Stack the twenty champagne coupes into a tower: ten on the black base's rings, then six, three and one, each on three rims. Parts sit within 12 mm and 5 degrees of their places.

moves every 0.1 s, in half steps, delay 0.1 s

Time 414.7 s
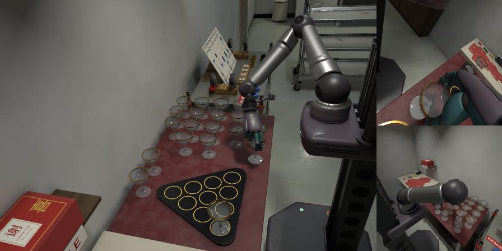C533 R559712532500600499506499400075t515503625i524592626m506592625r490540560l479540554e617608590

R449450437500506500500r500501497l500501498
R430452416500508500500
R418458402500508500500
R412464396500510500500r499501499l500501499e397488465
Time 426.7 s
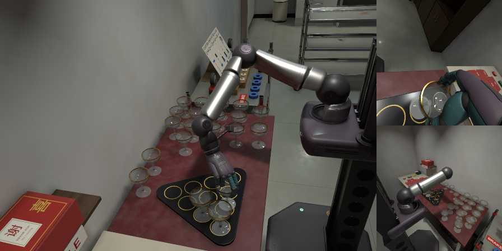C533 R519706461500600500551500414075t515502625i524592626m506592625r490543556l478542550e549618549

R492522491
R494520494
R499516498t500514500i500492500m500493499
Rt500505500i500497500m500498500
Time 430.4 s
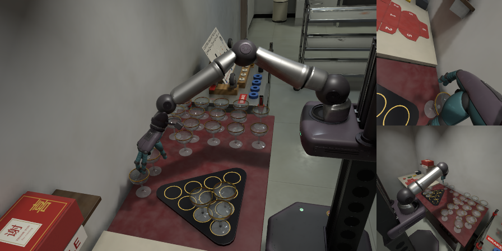C533 R449695487501600499423500437095t515492624i524601625m506602625r490540566l479539560e547610536

R412556535501544502500
R439548526501536502500
R467534515502524503500
R486518508
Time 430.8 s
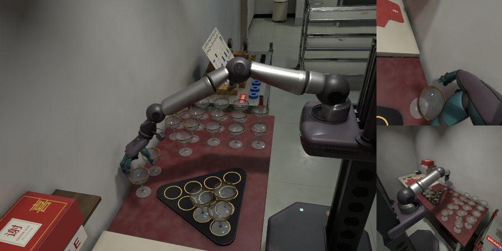C533 R435704492501600499410501457095t515492624i524601625m506602625r490540566l479539560e540622527

R497506502501506502500
hold
hold
hold
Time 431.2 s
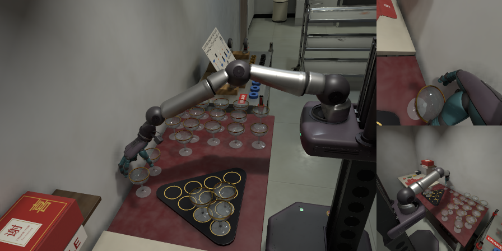C533 R433705493500600500408500460095t515492624i524601625m506602625r490540566l479539560e540624524

R504514502
R504528502
R504540502
R503538501t500507500i500494500m501494500
R503528501t500513500i500488500m501488500
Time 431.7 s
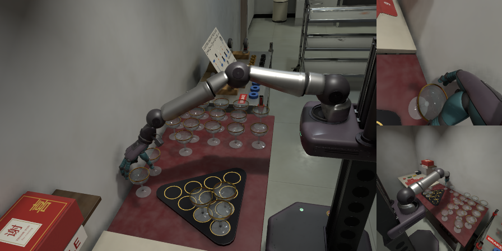C533 R434709493500600500408500460095t515492624i524601625m506602625r490540566l479539560e539627524

R503518501i500489500m500488500
R503508501t500511500i500489500m500488500
R503504501t500504501i500500501m499500500l500500499
Rt500512501i500497501m500497500r500500498l500500498
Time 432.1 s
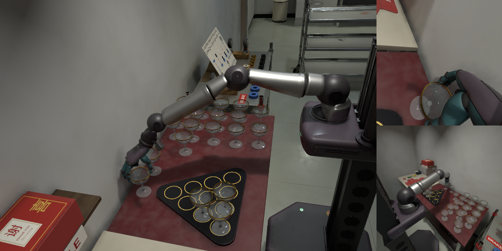C533 R433713493500600500408500460077t515500624i524592625m506593625r490540566l479539560e539629524

Rt501521501i499494501m500494500r500500497l501500497
Rt501521500i499491500m500491499r500500497
Rt501521500i499489500m500489499r500500497l501501497
R503494501r500500497
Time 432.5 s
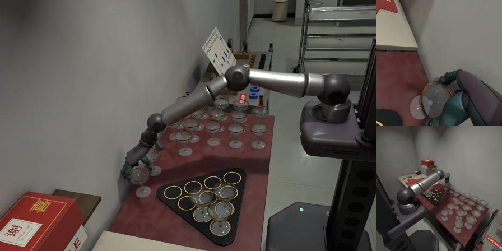C533 R433713493500600500408500460075t515503625i524592626m506593625r490540563l479539557e539629524

R503482501r500500497l500500498
R509464499500504500500r500500497l500500498
R520444498500508500500
R544436493500514500500r500501497l500501498
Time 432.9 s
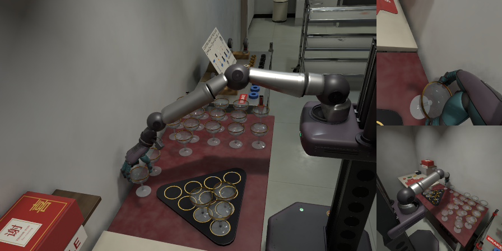C533 R434711493500600500408500461075t515503625i524592626m506593625r491540560l479539554e539628524

R575444486500518500500
R604460479500520500500
R623476477500520500500r499501499l500501499
R632490477500520500500
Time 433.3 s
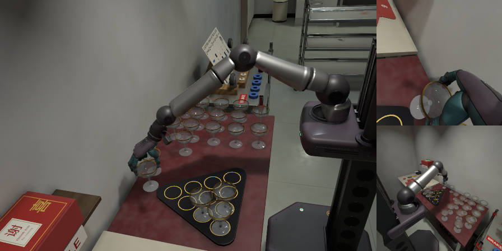C533 R446703490500600500405500470075t515503625i524592626m506593625r491541558l479540553e544609523

R637498476500520500500
R637502476499522498500t500520500r500501499l500501499
R637502476501522497500
R635504477501522497500
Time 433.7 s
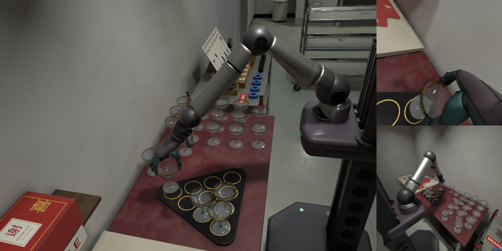C533 R465702486499600500402499480075t515503625i524592626m506593625r490541557l478541552e554590511

R634506476502520499500
R629506476500520500500
R621508478500520500500
R601508483500520500500
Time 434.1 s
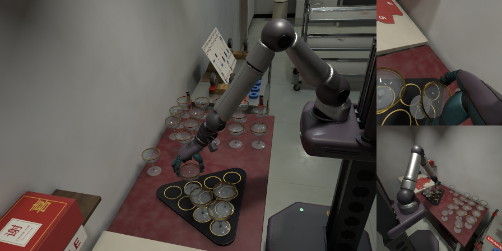C533 R489704481500600500400500493075t515503625i524592626m506593625r490542556l478542551e565580491

R576510488502516499500
R547506493502510499500
hold
R510500501500502500500
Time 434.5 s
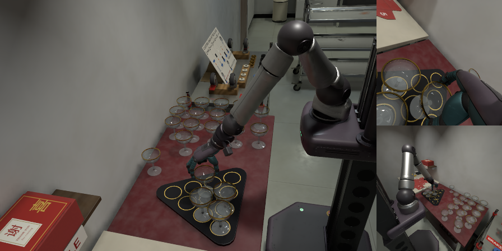C533 R501705479500600500400500502075t515503625i524592626m506593625r490542556l478542551e574579477

hold
R503498501
hold
R502500499
R503504494
R506510487502500499500
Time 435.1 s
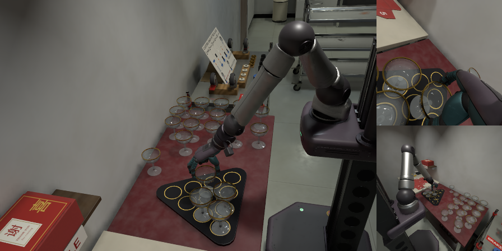C533 R501705479500600500400500503075t515503625i524592626m506593625r490542556l478542551e575579476

R507516484
R508522486503500501500
R505522493
R502518496t500515500i499492500m500492500r500501500
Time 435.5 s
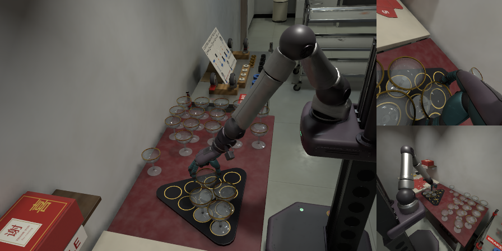C533 R502708477500600501400500503075t515503625i524592626m506593625r490542556l478542551e575581472

Rt500505500i500497500m500497500
R503502501t500499500i500501500m500501500r500499500
Rt500497500i500503500m500503500r500499500
Rt500496500i500505500m500505500
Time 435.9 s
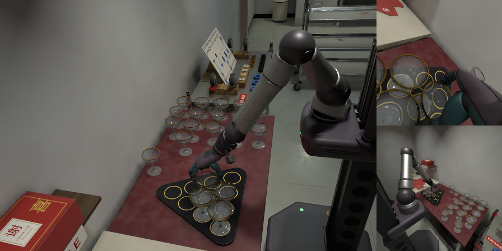C533 R502710476500600502400500503078t515501624i524593625m506594625r490542556l478542551e574583470

R503498501t500489499i500511499m500512500r500500503l501498502
Rm500509500r500499504l500499503
Ri500506500m500505500r500499508l501498506
Rl500499505
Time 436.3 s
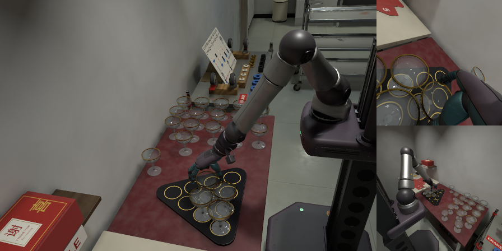C533 R502710476500600502400500503096t515490624i524604624m506605625r490541559l478540553e574583470

R501490502l500499502
R501478502500502500500r500500502l500500502
R500456504500508500500t500501500
R497428506500516500500r500500501
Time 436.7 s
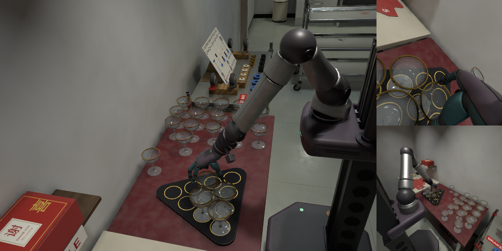C533 R502709476500600502400500503096t515489623i524603625m506604625r490540565l478539558e575582470

R486414515500526500500l500500501
R466416529498534501500
R443436549498538501500
R419460568500540500500l501500501
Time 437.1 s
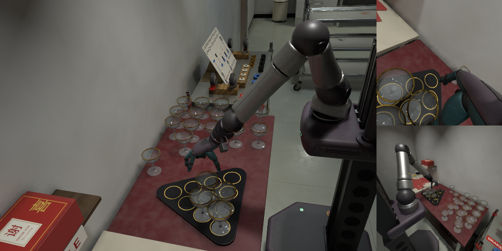C533 R499696479500600501402500518096t515490623i524602625m506604625r490540566l478539559e582577470

R404482581500540500500t500502501i500499500m500497500
R396498588500540500500
R394510589500540500500e419562508
R395516591501540502500i500504499e415572510
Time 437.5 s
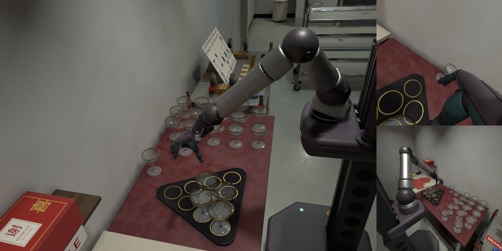C533 R483693492501600501408500540094t515491624i523598627m506602625r490540566l479539560e576582469

R397522590501540502500
R397524590499540503500i500504499
R398528587499540503500
R398530587498540501500
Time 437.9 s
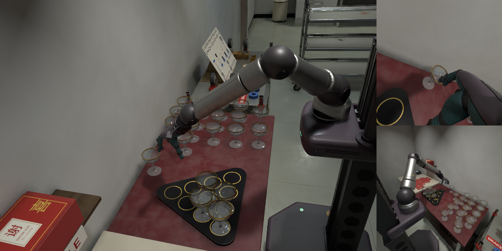C533 R465697506501600501420500560095t515492624i523602626m506602625r490540566l479539560e562594472

R401532585500540500500
R407532579500540500500
R423530566501536502500
R444526547499530503500
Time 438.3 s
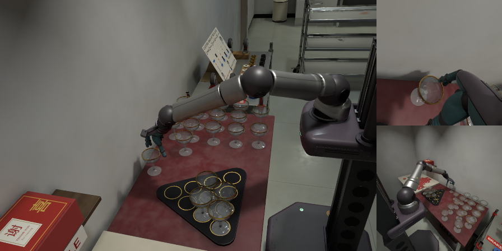C533 R449702520501600500435501576095t515492624i523602626m506602625r490540566l479539560e548612479

R468518528499520503500
hold
hold
hold
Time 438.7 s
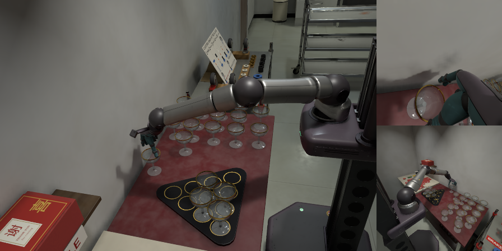C533 R443705525500600500445500583095t515492624i523602626m506602625r490540566l479539560e542623485

hold
R501514502
R501528502
R503540501500502500500
R504540502t500505500i500496500m500494500
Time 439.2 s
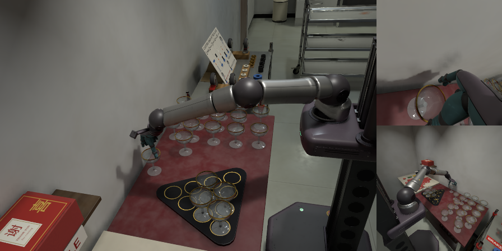C533 R442707525500600500445500583095t515492624i523602626m506602625r490540566l479539560e542625485

R503530501t500512500i500490500m500488500
R503518501i500490500m500488500
R503508501t500510499i501491499m500488500
Rt500502501i500501500m500499500
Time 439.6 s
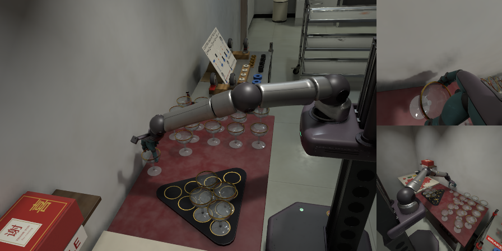C533 R443713525500600500445500584078t515500624i523594626m506593625r490540566l479539560e541629485

Rt500511502i500499501m500497500r500500498l500500498
Rt501520502i499495502m500493500r500500497
Rt501521500i499492501m500491499l500500497
Ri499490501m500489499r500500497
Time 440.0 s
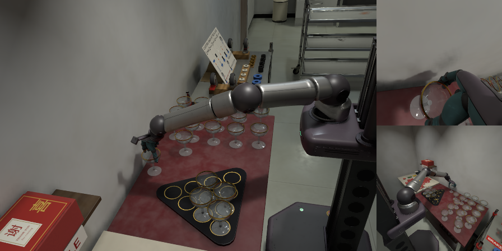C533 R443713524500600500445500584077t515502625i524595626m506592625r490540564l479539558e541629485

R503494501t500518500r500500497l501500498
R504482500500502500500l501501498
R514466485500506500500r500500497l501501498
R527448463500514500500
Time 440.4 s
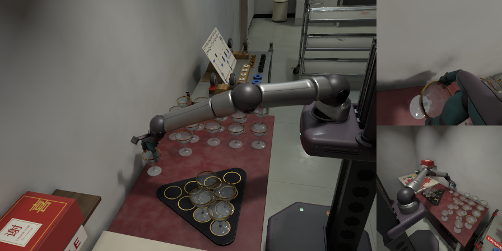C533 R443713524500600500446500584075t515503625i524594626m506592625r490540561l479540555e541629485

R543444435500520500500r500500497l500500498
R558450413500528500500
R569462400500532500500r499501498l500500498
R575474394500534500500
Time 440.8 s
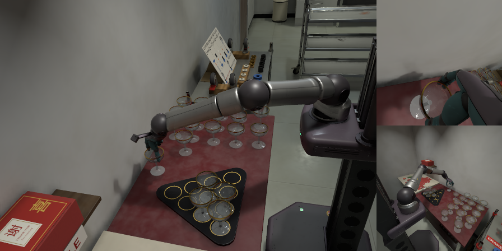C533 R450705514500600500456500590075t515503625i524594626m506592625r491540558l479540553e546622477

R577484390500534500500
R577492390500534500500r500501499l500501499
R576498389500534500500
R576502389500534500500
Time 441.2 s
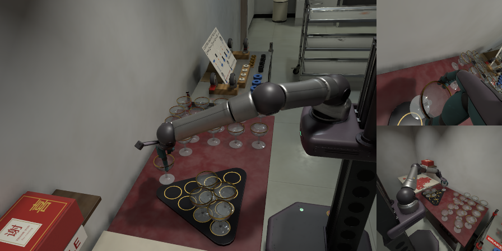C533 R462702496499600500474500597075t515503625i524594626m506592625r490541557l479541552e554619463

R574506392501534497500r500502499l500501499
R572510401501534497500
R558512418499530498500
R544512440500524500500
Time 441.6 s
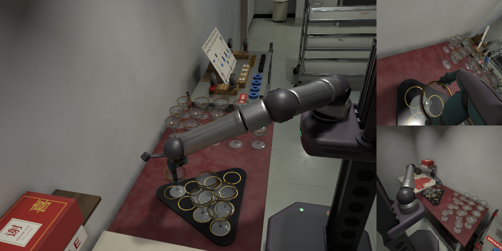C533 R473704478500600500493500600075t515503625i524594626m506592625r490543556l478542551e561620454

R527508463500516500500
hold
hold
hold
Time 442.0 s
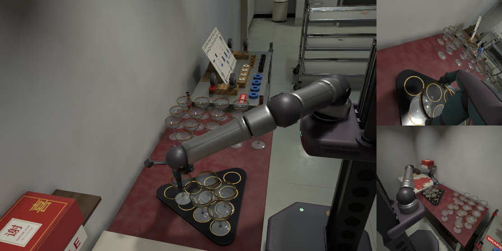C533 R478705472500600501503499600075t515503625i524594626m506592625r490543556l478542551e563622451

R503498501
hold
R503500501
R509504499499500498500
R514510496e506512490
R518516494e506514487
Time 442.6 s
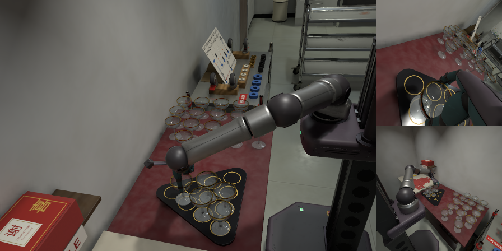C533 R478706471501600500503500600075t515503625i524594626m506592625r490543556l478542551e563622451

R516520495e505516488
R511520496e497514495
R507518500t500514501i500494501m500492500
R504510500500500500500t500505500i500498500m500497500
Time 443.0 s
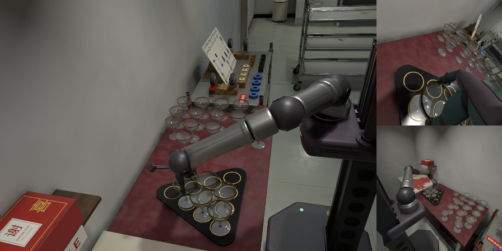C533 R480709470501600500503500600075t515503625i524594626m506592625r490543556l478542551e564624449

R504502502t500499500i500501500m500501500
R503496501t500497500i500503500m500503500
Rt500496500i499502501m500505500
Rt500490499i499508499m500512500r500498504l500498503
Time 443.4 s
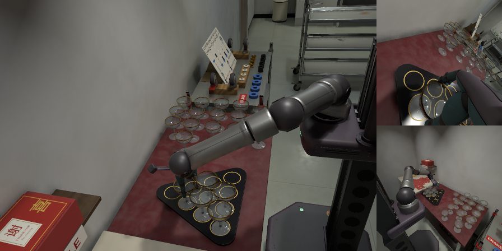C533 R480710470501600500503500600081t515499625i524596626m506594625r490543556l478542551e564625449

Ri500508499m500510500l500499503
Rm500506500r500498507l501498506
Ri500501500r500500504l501499503
R501490502r500500503
